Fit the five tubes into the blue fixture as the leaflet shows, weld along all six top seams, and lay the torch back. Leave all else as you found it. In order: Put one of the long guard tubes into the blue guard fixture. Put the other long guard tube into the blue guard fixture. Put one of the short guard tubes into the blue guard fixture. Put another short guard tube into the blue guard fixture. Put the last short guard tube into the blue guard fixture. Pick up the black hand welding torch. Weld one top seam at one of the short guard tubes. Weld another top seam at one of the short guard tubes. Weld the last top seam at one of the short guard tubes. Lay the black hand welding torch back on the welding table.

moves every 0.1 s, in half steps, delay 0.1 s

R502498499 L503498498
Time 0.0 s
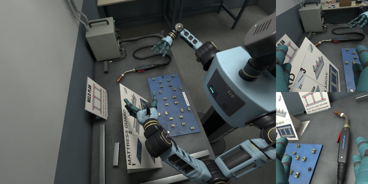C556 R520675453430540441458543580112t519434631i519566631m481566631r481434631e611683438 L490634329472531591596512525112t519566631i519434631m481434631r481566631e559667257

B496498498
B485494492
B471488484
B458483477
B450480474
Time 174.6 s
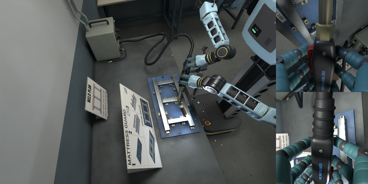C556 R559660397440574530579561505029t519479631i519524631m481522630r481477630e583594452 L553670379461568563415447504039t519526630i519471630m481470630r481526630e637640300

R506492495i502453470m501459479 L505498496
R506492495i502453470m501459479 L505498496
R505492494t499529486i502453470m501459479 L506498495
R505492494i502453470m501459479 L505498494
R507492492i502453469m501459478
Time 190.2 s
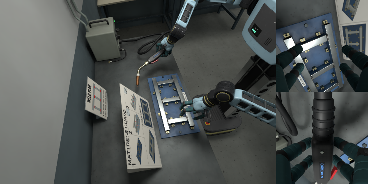C556 R526669447463588530560547436029t518479630i519524631m481523631r481478630e586598493 L549668326458591501410458513066t519541631i519459631m481459631r481541631e641625290

R559436469536460501500
R558440465536460501500 L508500504503500500500
R559444462534460502500 L521504519512500503500
R559446459535458504500e494464462 L537510537525502507500
R559448455535458504500e493464453 L551516557533502508500
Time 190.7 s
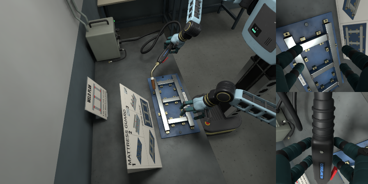C556 R538657441455582536575556466029t519479630i519525631m481523631r481478630e586591491 L550668327457590503410457512065t519541631i519459631m481459631r481541631e642625290

R559450449535458504500e492466449 L561518567536502508500
R559454445534458505500e493466443 L565520572537502510500
R557458446534460505500e493470440 L562520571536504508500
R547464453529466506500e495474446 L554518560535504507500
R536472464522474506500t500528487i501453470m500457476r500546464e496484458 L541514546529502506500
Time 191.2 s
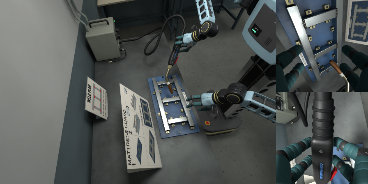C556 R550648431445574538580559500029t519479630i519524631m481523631r481477630e585584482 L561672341452584525414450502066t519541631i519459631m481459631r481541631e653623286

R521482477515482507500e499488471 L527508527520502503500
Re500492483
hold
L504498502501500502500
hold
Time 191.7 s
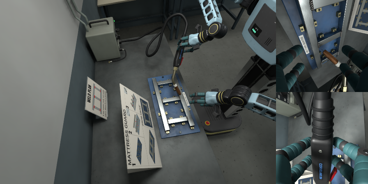C556 R553646427442572538580559512029t519479631i519524631m481522630r481477631e584582478 L566674347451579536415448496066t519541631i519459631m481459631r481541631e657622285

hold
L494480532507504500500
L483462565514510499500
L474444593522514499500
L472438604523516498500
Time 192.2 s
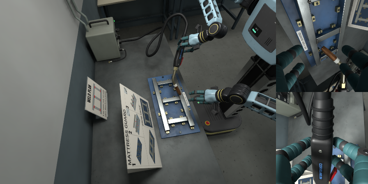C556 R553646427442572539580559512029t519479631i519524631m481522630r481477631e584582478 L565671352451578540415448496066t519541631i519459631m481459631r481541631e655624286

L470436608523516498500
L472436610524516499500
L473436609524516499500
L473438609524516499500
L472444607523514501500
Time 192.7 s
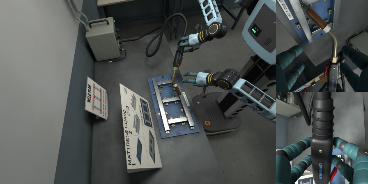C556 R553646427442572539580559512029t519479631i519524631m481522630r481477631e584582478 L558657378459569560413450498066t519541631i519459631m481459631r481541631e636634297

Rt499529486i501453470m500458477 L474454606520512500500
L474478601516508501500
L477504591
L481522576504502502500
R506490495 L485528561
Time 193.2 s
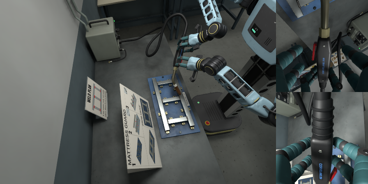C556 R553646427442572539580559512029t518479631i519524631m481522630r481477631e584582478 L552651398464562570413451499066t519541631i519459631m481459631r481541631e625638308

L485530548
L487530537
L491522522
hold
hold
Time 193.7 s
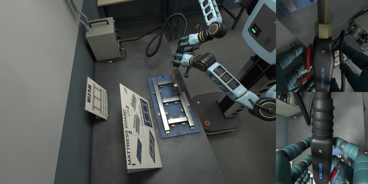C556 R553646427442572538580559512029t518479631i519524631m481522630r481477631e584582478 L548657410465562570413451499066t519541631i519459631m481459631r481541631e620641317

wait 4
L505498496
hold
hold
L505496496
hold
hold
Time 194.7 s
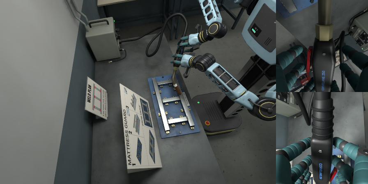C556 R553646427442572538580559512029t518479631i519524631m481522630r481477631e584582478 L548658409464561570413451499066t519541631i519459631m481459631r481541631e620641317

R502496496 L500502497t500488500i500512500m500512500r500488500
R498500494 L499506498
R494504495 L494510499t500488500i500512500m500512500r500488500
R494506495 L492512499500500500500t500496500i500504500m500501500r500495500
R495504496 L493510498t500498499i500504499m500506499r500496499
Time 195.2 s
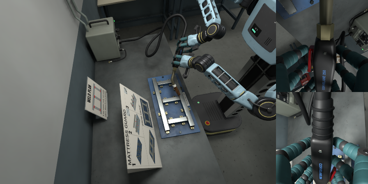C556 R552648427442572539580559512029t518479631i519524631m481522630r481477631e584583478 L547659409464562570413451499043t519529631i519470631m481467632r481530631e620641317

R498502497 L496508498t500493498i500513497m500515497r500488497
R501498494 L499504498t500487497i500521494m500525494r500480494
R504496495 Lt500488497m500522494
Li500520494m500517495
hold
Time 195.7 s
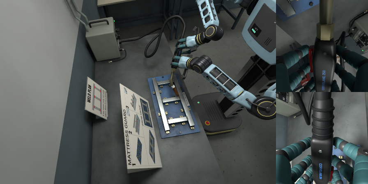C556 R551649427442572538580559512029t518479631i519524631m481522630r481477631e584584477 L545661410464562570413451499039t519527630i519472631m481471631r481527630e619642318

hold
hold
R506496495 L506500498
R509498496 L509504496
R511500495 L510506497
R511498495 L509504496
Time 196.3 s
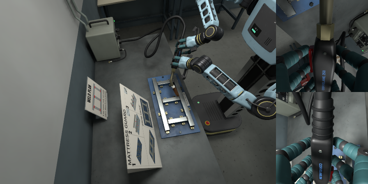C556 R551650427442572538580559512029t518479631i519524631m481522630r481477631e584584477 L545661410464562570413451499039t519527630i519472631m481471631r481527630e620642318

hold
hold
hold
R510500490 L510506493
R517508485 L515512487
R515508484 L515512487
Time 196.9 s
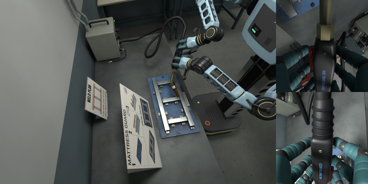C556 R552651427442572538580559512029t518479631i519524631m481522630r481477631e583585477 L546662409464562570413451499039t519527630i519472631m481471631r481527630e620642318

hold
hold
L504498499
hold
hold
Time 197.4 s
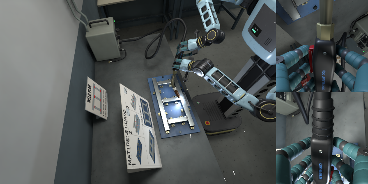C556 R553653425442572538580559512029t518479631i519524631m481522630r481477631e583586475 L548664408464562570413451499039t519527630i519472631m481471631r481527630e622643316

hold
R505490496 L504494499
R498480504 L498486507
R493472510t500530485i501453470m500459478r500547463 L492478513
R493474510 L494480512
hold
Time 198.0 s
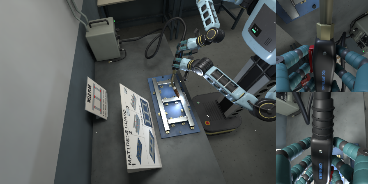C556 R552651426442572538580559512029t518479631i519524631m481522630r481477631e583585476 L547663409464562570413451499039t519527630i519472631m481471631r481527630e621643317

L503494500
hold
hold
hold
hold
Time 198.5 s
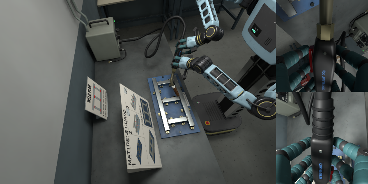C556 R551650427442572538580559512029t519479631i519524631m481522630r481477631e584585477 L546662410464562570413451499039t519527630i519472631m481471631r481527630e620642318

L504496499i500519494r500483495
R505486496 L504492499t500495499i500509498m500508498r500492498
R505480496 L503484498t500501500i500499500m500499500r500501500
R505464496 L505470496t500502500i500498500m500498500r500502500
R506452495 L507456492t500504500i500496500m500496500r500504500
R506458495 L515446469t500512500i500489500m500491500r500512500
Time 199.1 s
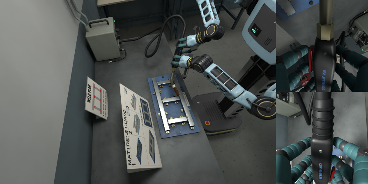C556 R551646427442572538580559512029t519479631i519524631m481522630r481477631e584583478 L546658410464562570413451499044t519530630i519470631m481466631r481530631e619641318

R503474500505496506500 L522446439t500524500i500476500m500477499r500525500
R487498517496506508500e503500515 L528452410497498500500t500525500i500475500m500471498r500526500
R470514534486518508500e505510534 L528464390492498499500t500517500m500481499e538466430
R458526548480526510500e505520544 L520486379479494498500m500493500r500509500
R455530553479530508500e504526542 L511510376469492498500i500496500
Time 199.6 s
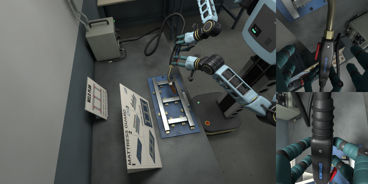C556 R547648432446575538580560498029t519479631i519524631m481522630r481477631e585584484 L550649391463565566413451499098t519558631i519444631m481440630r481557631e625635305

R456534552478532507500e504528539 L505528372463490497500
R458536548478532507500e504528532 L504534370460488497500m500501500
R458538541478532507500e503530528 L503536369459488498500m500501500
R457540536478532507500e501530519 L503536369459488498500
R458544534476532508500e501532514 L503536369459488498500
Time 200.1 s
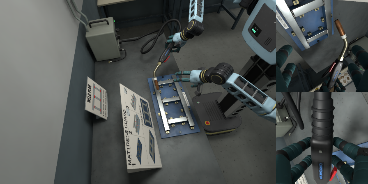C556 R537658442456582536575556464029t519479631i519524631m481522630r481477631e586591492 L550656364459581543412452506100t519558631i519442631m481442631r481558631e633628295

R458548531476534508500e500530510 L503538369458488496500
R457550526478534507500 L504538370456486498500
R455552523476534505500 L504538370456486498500
R454556519476534505500 L502536374459486498500
R453562514475534506500 L502534384463488497500
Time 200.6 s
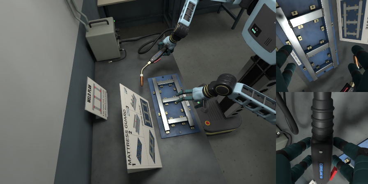C556 R527669448463588530562547437029t519479631i519524630m481522630r481477631e586597494 L549664339458589516411456511100t519558631i519442631m481442631r481558631e638624291

R451566511475534506500 L504524420474492499500
R449572508475534506500 L505512456
R449578505476534505500
R447584502475534506500
R447584499476534505500
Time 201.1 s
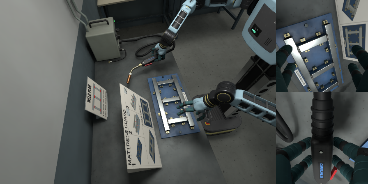C556 R514689450470593519539530413029t519479631i519524631m481523631r481477630e584610489 L549668326458591501410458513100t519558631i519442631m481442631r481558631e641623289

R449576495476532505500
R459560495481526504500
R469540495485520506500i501453469m500457476
R483518497
R495502496496504505500 L504498502
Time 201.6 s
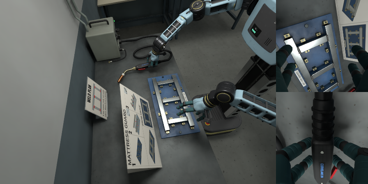C556 R505702450472595511522518404029t518479630i519524631m481523631r481478630e584620479 L549668325458591501410458513100t519558631i519442631m481442631r481558631e641623289

R502494496500500503500
hold
hold
hold
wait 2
L504498502
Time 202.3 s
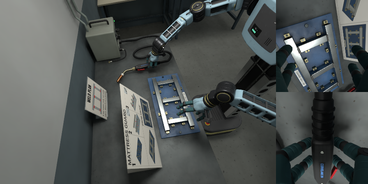C556 R505703449472595511521517404029t518479630i519524631m481523631r481478630e584621477 L549668326458591501410458513100t519558631i519442631m481442631r481558631e641623289

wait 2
R503508500496500505500
R502520503492500506500
R502526503489500505500
R504522502491500504500
R504516502
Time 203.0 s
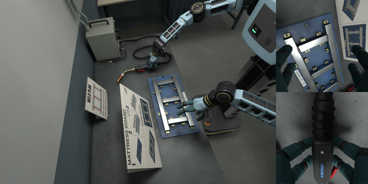C556 R505707449470595506520513403029t518479630i519524631m481523631r481478630e585623478 L549668326458591501410458513100t519558631i519442631m481442631r481558631e641623289

R506512501498500504500
hold
Rt500528486i501453470m500456475
hold
R503496500
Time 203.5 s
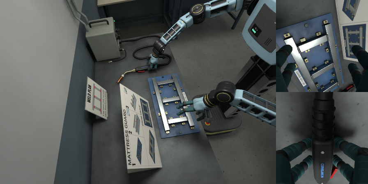C556 R505710449469595504520511403029t518479630i519524631m481524631r481478630e585625478 L549668326458591501410458513100t519558631i519442631m481442631r481558631e641623289

hold
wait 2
R503500500500502500500t500515495i501473489m500475491r500528486
Rt500501500i500501500m500501500r500501500
Rt500498500i500502500m500502500r500498500
Rt500496500i500504500m500504500r500496500
